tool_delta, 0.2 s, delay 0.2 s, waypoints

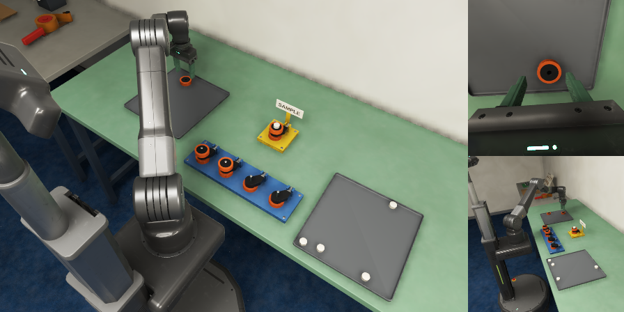R -195 917 1192, 0 100 0, -81 0 58, 66. Base. Camera 982, 1 78 63, 100 -1 0

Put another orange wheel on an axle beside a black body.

R495507505499500500500 B500499500
